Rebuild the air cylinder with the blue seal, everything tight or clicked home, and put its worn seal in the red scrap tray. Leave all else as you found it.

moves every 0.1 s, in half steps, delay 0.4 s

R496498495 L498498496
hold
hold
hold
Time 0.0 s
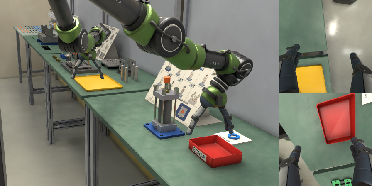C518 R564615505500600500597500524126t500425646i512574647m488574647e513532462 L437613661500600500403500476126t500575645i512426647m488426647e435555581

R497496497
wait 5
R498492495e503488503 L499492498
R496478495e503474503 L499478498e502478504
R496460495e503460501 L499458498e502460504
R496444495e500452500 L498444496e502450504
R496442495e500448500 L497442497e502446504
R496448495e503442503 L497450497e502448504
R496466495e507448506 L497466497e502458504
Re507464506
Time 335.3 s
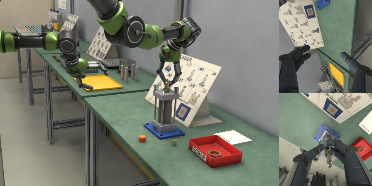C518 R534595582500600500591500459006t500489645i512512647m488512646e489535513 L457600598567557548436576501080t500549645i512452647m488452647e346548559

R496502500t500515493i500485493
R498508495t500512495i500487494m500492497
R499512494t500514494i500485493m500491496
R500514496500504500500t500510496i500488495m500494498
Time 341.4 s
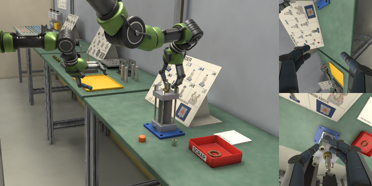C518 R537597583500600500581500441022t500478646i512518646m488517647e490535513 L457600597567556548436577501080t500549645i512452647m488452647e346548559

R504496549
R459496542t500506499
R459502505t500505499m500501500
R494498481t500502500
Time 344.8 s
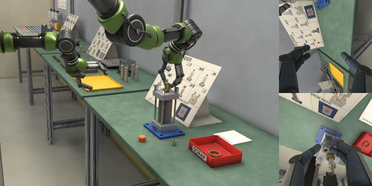C518 R535597585499600500581501441021t500480646i512518646m488519647e489535513 L457600598567556548436576501080t500549645i512452647m488452647e346548559

R457498536t500507498
R456502480m500501500
R495500439t500502499
R537498464t500500501m500495498
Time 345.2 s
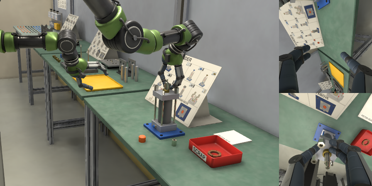C518 R536597580499600500581501441024t500476647i512518646m488516646e489537510 L457600598567556548436577501080t500549645i512452647m488452647e346548559

R551496521t500499501
R505496550m500501500
R458498538t500506498
R456502480t500506498m500501501
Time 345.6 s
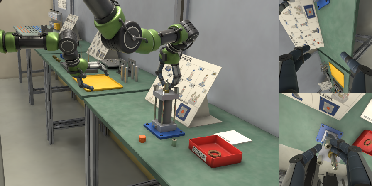C518 R533597581499600500580501441020t500482645i512519647m488519647e486540509 L458600599567557547435576500080t500549645i512452647m488452647e346548559

R494500437t500502499
R537498464m500494499
R548496520t500499500m500498499
R505496550
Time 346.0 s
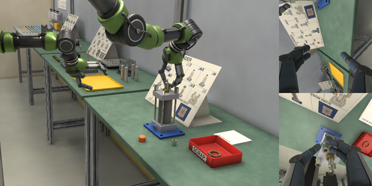C518 R535597585499600500581501441022t500480646i512518646m488519647e489535513 L457600598567556548436576501080t500549645i512452647m488452647e346548559

R458496538t500506498
R457500482t500505499
R494500437t500502500
R537498464m500493499
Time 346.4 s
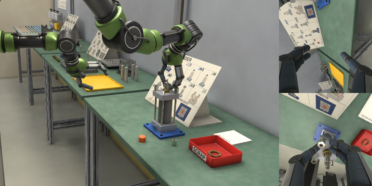C518 R536597580499600500581501441024t500476647i512518646m488516646e489537510 L457600598567556548436577501080t500549645i512452647m488452647e346548559

R550498520m500498500
R504496549
R460496539
R457502482
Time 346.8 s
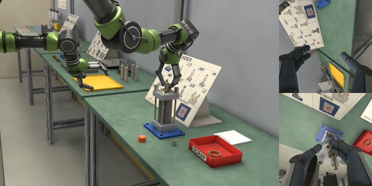C518 R533597581499600500581500441020t500482645i512519647m488519647e486540509 L458600599567557547435576500080t500549645i512452647m488452647e346548559

R496500441
R537500464m500495499
R550496520
R504496549t500501499m500501500
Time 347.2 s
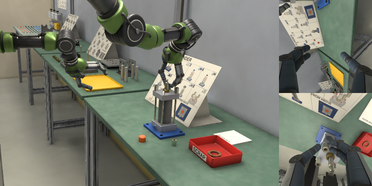C518 R535597584499600500581501441021t500481646i512518646m488519647e489535513 L457600598567556548436576501080t500549645i512452647m488452647e346548559

R458496538t500506498
R456502480t500505499
R495500439t500501500
R537500464m500494499
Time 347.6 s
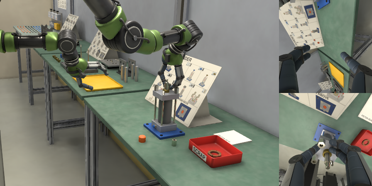C518 R536597580499600500581501441024t500476647i512518646m488516646e489537510 L457600598567556548436577501080t500549645i512452647m488452647e346548559

R550496520m500498500
R504496549
R457496536t500506498
R456502480t500505499
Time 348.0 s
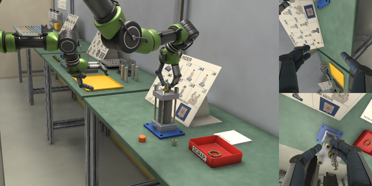C518 R533597581499600500581501441020t500482645i512519647m488519647e486540509 L458600599567557547435576500080t500549645i512452647m488452647e346548559

R495500439t500501500
R537498464m500495498
R551496521m500498499
R504496549
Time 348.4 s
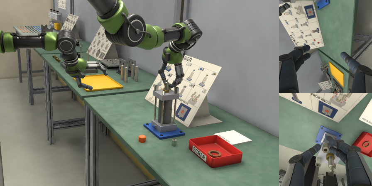C518 R535597585499600500581501441021t500480646i512518646m488519647e489536513 L457600598567556548436576501080t500549645i512452647m488452647e346548559

R457496536t500506498
R456502480t500505498
R491498439t500502500m500498500
R512498453m500495499
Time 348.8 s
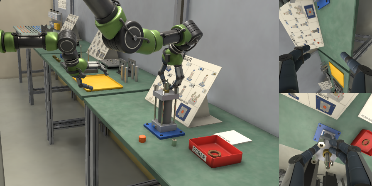C518 R536597580499600500581501441024t500476647i512518646m488516646e489537510 L457600598567556548436577501080t500549645i512452647m488452647e346548559

R513496501t500500501
R507498525
R503498523
hold
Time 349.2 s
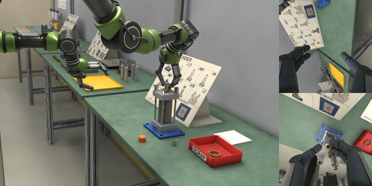C518 R533597581499600500581501441020t500482645i512519647m488519647e486540509 L458600599567557547435576500080t500549645i512452647m488452647e346548559

Rm500501500
Rt500500499
hold
R498498496
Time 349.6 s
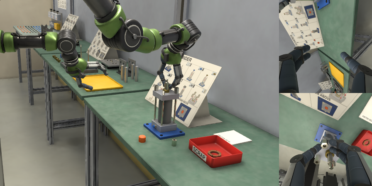C518 R535597581499600500581501441019t500481646i512518646m488517647e488538511 L457600598567556548436576501080t500549645i512452647m488452647e346548559

R512500503
R536500513499500498500
R520500520
R466500517
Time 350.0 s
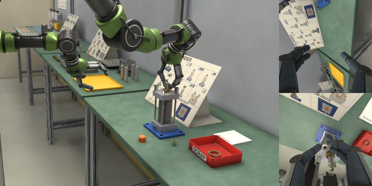C518 R535597582499600500581501441020t500481645i512518646m488518647e488538511 L457600598567557548435576501080t500549645i512452647m488452647e346548559

R439500490
R465498441
R515498443m500494499
R551500493
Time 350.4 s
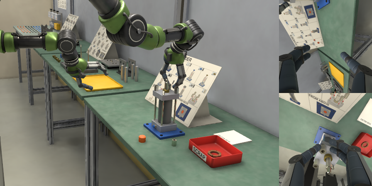C518 R539597584500600500580500441021t500480645i512518646m488518647e491534514 L457600598567556548436576501080t500549645i512452647m488452647e346548559

R533500540m500499500
R479500551t500503500
R453500512t500508499m500501500
R472500451t500503499m500501500
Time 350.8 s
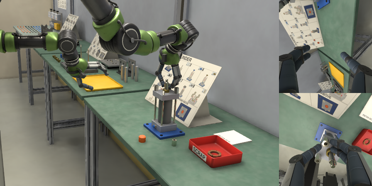C518 R534597579501600500581500441020t500481645i512519647m488518646e486541508 L457600598567557548436576501080t500549645i512452647m488452647e346548559

R515496445
R549498492t500499500m500497499
R530496539m500499500
R478498549t500503500
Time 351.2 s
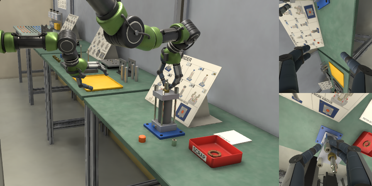C518 R534598585500600499581500441021t500481646i512518646m488521648e487537512 L458600598567557548435576501080t500549645i512452647m488452647e346549559

R454500509t500508498
R474502450t500503499
R517498444
R549498492
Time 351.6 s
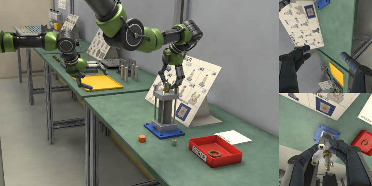C518 R537597582500600500581500441025t500475647i512518646m488516646e490536512 L457600598567556548436577501080t500549645i512452647m488452647e346548559

R530496539t500499500
R478498549
R454500509t500508498
R472500451t500503500
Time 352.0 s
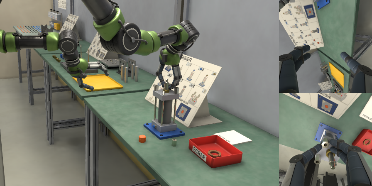C518 R534598579500600500581500441019t500482645i512518647m488518647e486541508 L458600599567557547435576500080t500549645i512452647m488452647e346548559

R518498446t500501500
R550498494
R530496539
R477498547
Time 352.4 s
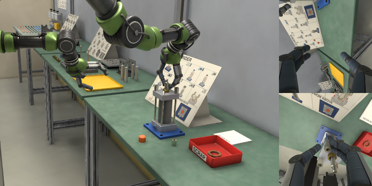C518 R534598584500600499581500441022t500481645i512518646m488521648e487537512 L458600598567557548435576501080t500549645i512452647m488452647e346549559

R452500510t500508498
R474500450t500503499m500501500
R518498446t500501500m500496499
R551498491t500499500
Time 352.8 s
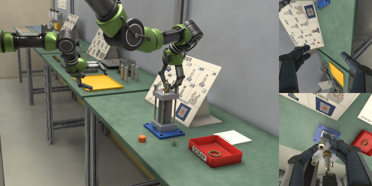C518 R537597582500600500581500441025t500475647i512518646m488516646e490536512 L457600598567556548436577501080t500549645i512452647m488452647e346548559

R541496530
R509498525
R482498504t500509498
Rt500507499
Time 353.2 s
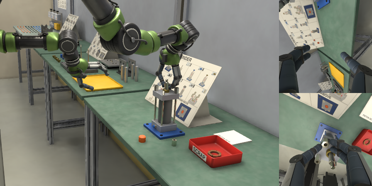C518 R534598579500600500581500441019t500482645i512518647m488518647e486541508 L458600599567557547435576500080t500549645i512452647m488452647e346548559

R487498490t500506499
hold
hold
R498498496
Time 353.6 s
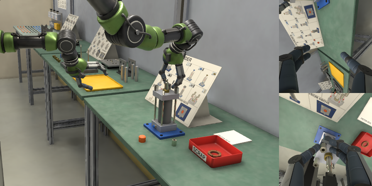C518 R537597583500600500581500441021t500479646i512518646m488517646e489536512 L457600598567557548436576501080t500549645i512452647m488452647e346549559

hold
hold
R499500503t500501500i500495500m500495500
R497500503t500500501
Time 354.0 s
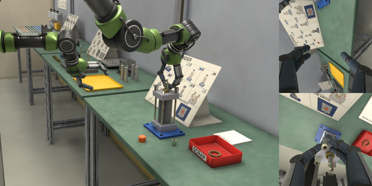C518 R535597582500600500581500441018t500482645i512518646m488517647e488538511 L457600598567556548436576501080t500549645i512452647m488452647e346548559

R497500503502502499500t500499500m500495500
Ri500495500m500495500
Rt500500499i500495500m500495500
R499498498500502500500t500501500i500499500m500499500
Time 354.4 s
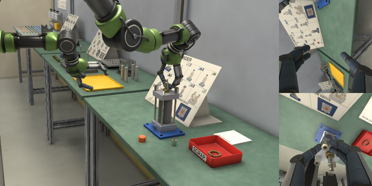C518 R535597582500600500581500441017t500483645i512517646m488516647e488538511 L457600598567557548435576501080t500549645i512452647m488452647e346548559

R497498499500510500500t500512495i500492496m500492496
R497498499500520500500t500523490i500484492m500483492
R497498499500528500500t500530483i500478488m500477487
R497498499500530500500t500527485
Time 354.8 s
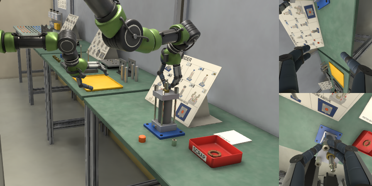C518 R535598583500600500580500440013t500482645i512512647m488511647e487538511 L458600598567557548435576501080t500549645i512452647m488452647e346548559

R499498498500532500500t500527485i500478489m500476487
R499496498502532499500
R499496498502532499500i500479490
R499496498502530499500
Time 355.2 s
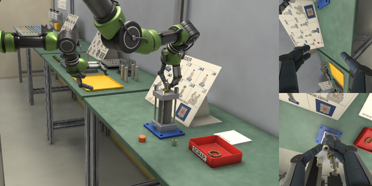C518 R535598583500600500574500433008t500486644i512510646m488510646e486539510 L458600598567557548435576501080t500549645i512452647m488452647e346548559

R497496499500522500500
Rt500522489i500486493m500478489
Rt500521490i500487494
Rt500524488i500485492m500476488
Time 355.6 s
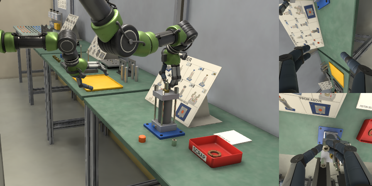C518 R535598583500600500560500420007t500486644i512508645m488511646e484542507 L457600598567557548435576501080t500549645i512452647m488452647e346548559

Rt500526486i500482491m500474487
Rm500474486
hold
Rt500520490i500486493m500480490
